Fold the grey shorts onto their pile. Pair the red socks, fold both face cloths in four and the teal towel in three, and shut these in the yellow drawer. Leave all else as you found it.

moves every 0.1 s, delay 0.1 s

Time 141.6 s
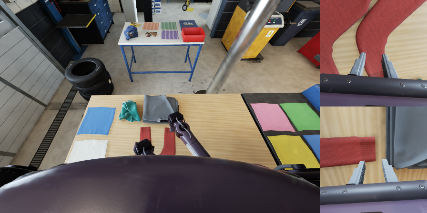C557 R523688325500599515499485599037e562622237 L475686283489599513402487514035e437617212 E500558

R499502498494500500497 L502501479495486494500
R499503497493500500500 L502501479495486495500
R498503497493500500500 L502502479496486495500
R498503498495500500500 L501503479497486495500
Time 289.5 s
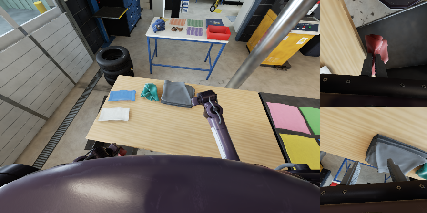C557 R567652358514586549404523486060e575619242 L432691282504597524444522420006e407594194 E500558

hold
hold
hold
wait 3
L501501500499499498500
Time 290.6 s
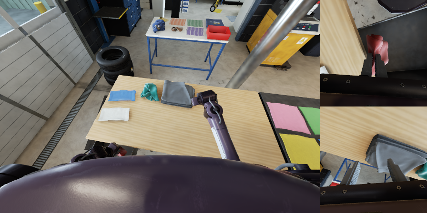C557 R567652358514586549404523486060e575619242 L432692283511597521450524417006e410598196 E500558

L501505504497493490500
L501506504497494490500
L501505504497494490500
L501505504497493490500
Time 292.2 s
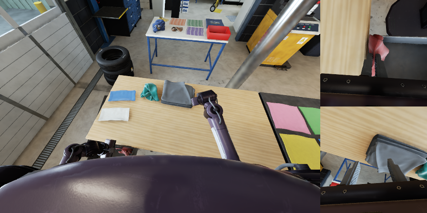C557 R567652357514586549404523486060e575619242 L433698288542589517483526405006e413608208 E500558

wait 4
L499504499
L497509498501500501500
L497512497
L498514494
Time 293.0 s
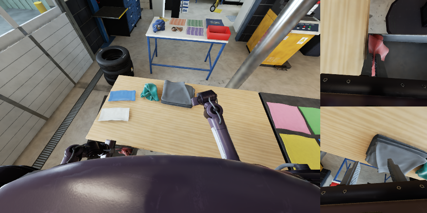C557 R567652357514586549404523486060e576619242 L432702288541590517483526405006e414608209 E500558

L498513489499500501500
L497510483
L497510481499500500500
L498511481498500500500
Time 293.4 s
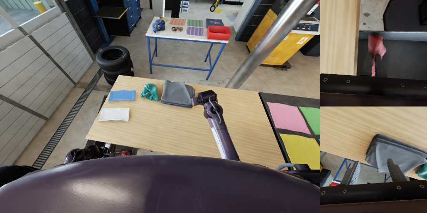C557 R567652357514586549404523486060e575619242 L431708282541590516482525405006e414607207 E500558

L498510482497500501500
L497510483497500501500
L497511483
L498512483498500500500
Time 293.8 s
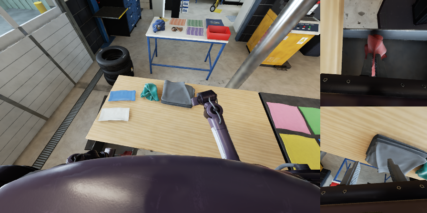C557 R567652357514586549404523486060e575619242 L429713274540591512482521404006e414607205 E500558

L498512483497500500500
L497512484497499501500
L498512484497499501500
L499513484497500501500
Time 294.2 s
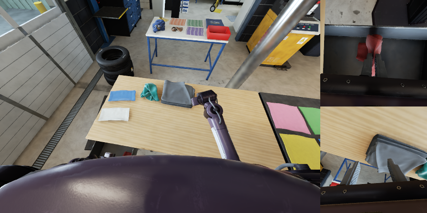C557 R567652357514586549404523486060e575619242 L428719267539592508482516403006e415607205 E500558

L498513485498500501500
L497513485498500500500
L498514485497500500500
L498514487497500501500
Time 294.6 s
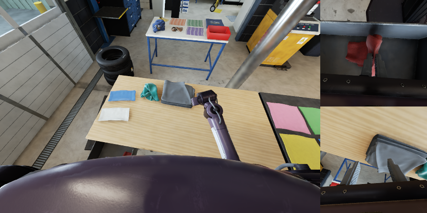C557 R567652358514586549404523486060e575619242 L427726260539592504482512402006e415608207 E500558

L498515488497500501500
L498515488497500501500
L498515488497500501500
L498516488497500501500
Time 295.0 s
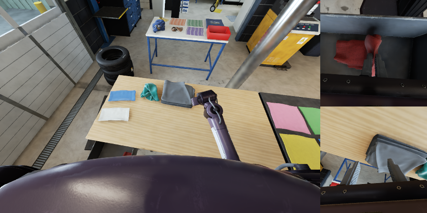C557 R567652358514586549404523486060e575619242 L426733255538593500482507402006e416610210 E500558

L499516489497500501500
L499516490497500501500
L498517490497500501500
L498517490497500500500
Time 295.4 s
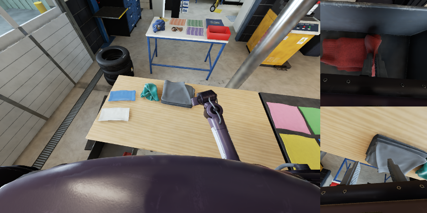C557 R567652358514586549404523486060e575619242 L425740251537593496482503402006e417612216 E500558

L500514493498500500500
L500509495498500501500
L500504497
L500501499
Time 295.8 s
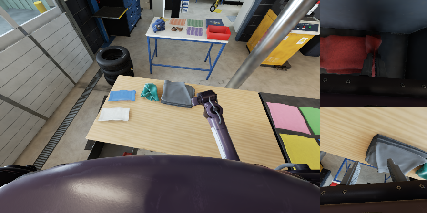C557 R567652357514586549404523486060e575619242 L425744249536593494482500402006e418614221 E500558

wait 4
L501500499
hold
hold
L501503496
L501505493500500499506
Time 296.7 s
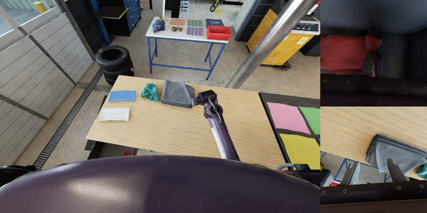C557 R567652357514586549404523486060e575619242 L425745249536593493482500402006e418614222 E500558

L500504495
L499502498500500500528
L500500499
hold
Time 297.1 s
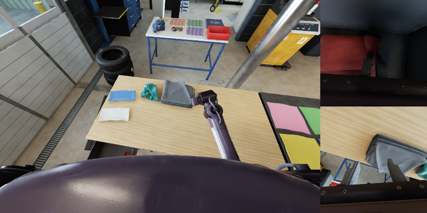C557 R567652357514586549404523486060e576619242 L425746247537593493482500402022e418615223 E500558

hold
hold
hold
hold
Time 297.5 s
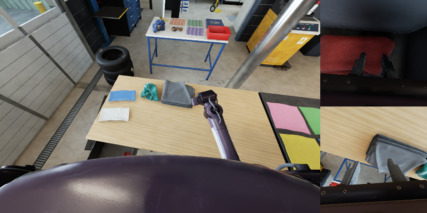C557 R567652357514586549404523486060e575619242 L425746247537593493482500402034e418615223 E500558

hold
L499493500
L498485500500500501503
L498477500
L498471501501500501506
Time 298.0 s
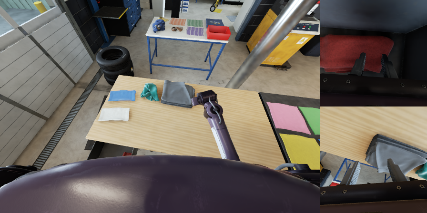C557 R567652357514586549404523486060e576619242 L424738248536593493482500402034e417612216 E500558

L496469502501499502500
L496470502501499502509e491485476
L496470504501500503500
L496470506501500505503
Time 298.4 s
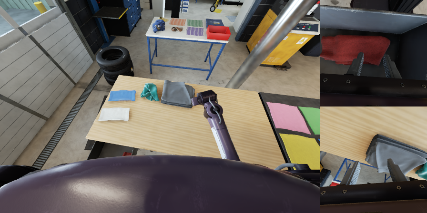C557 R567652358514586549404523486060e575619242 L422726249532594495483500402043e414605204 E500558

L496471507501500506500
L496472509501500506503
L496472512501500506500
L496472513501500506503
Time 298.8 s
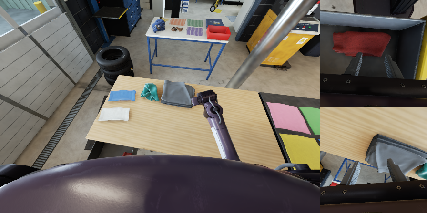C557 R567652358514586549404523486060e575619242 L420712255522597496483500402052e412600197 E500558

L497472514501500505500
L497473515501500505500
L497479514501500505500
L498486510501500504500
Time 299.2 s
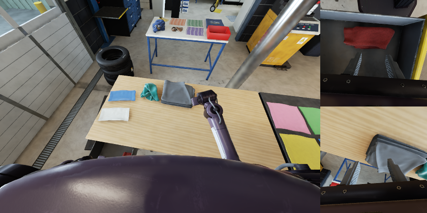C557 R567652358514586549404523486060e575619242 L419702260515599497483500402052e411597195 E500558

L500492504
L500497500500500500503
hold
hold
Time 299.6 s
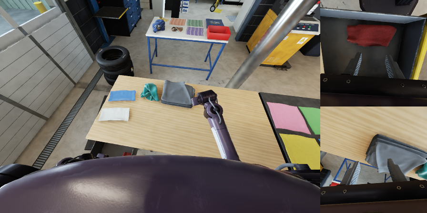C557 R567652358514586549404523486060e575619242 L419700262514599498483500402055e411597195 E500558

hold
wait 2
L502494502501504501500
L503488506501508502500
L504482509501511504500
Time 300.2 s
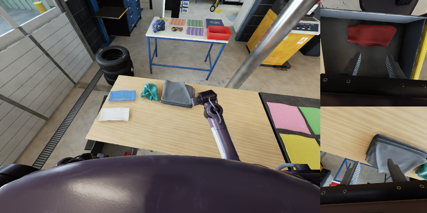C557 R567652358514586549404523486060e575619242 L419699263513599498479501402055e410597195 E500558

L506477512502514505500
L507476514502515505500
L507477515502515504503e487500512
L507480516502515504500
